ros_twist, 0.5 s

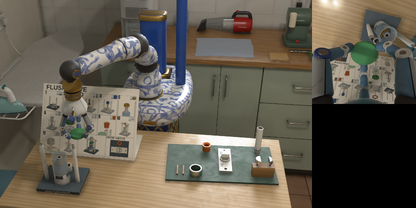R 612 -167 231, 0 -1 -100, -31 -95 1, 51, tips 0 -32 145, 29 18 146, -29 17 146. Base. Camera 1836 309 1102, -85 -13 -51, -14 99 -1

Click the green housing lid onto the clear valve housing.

twist: {linear: {x: 0.041, y: -0.134, z: -0.087}, angular: {x: 0.00, y: 0.00, z: -0.35}}
gripper: {position: 0.036}
thumb: {thumb_x: 0.000, thumb_y: 0.000, thumb_z: 0.000}
index: {index_x: 0.000, index_y: 0.000, index_z: 0.000}
middle: {middle_x: 0.001, middle_y: 0.002, middle_z: 0.000}
cmd_vel: {linear: {x: 0.000, y: 0.000}, angular: {z: 0.000}}
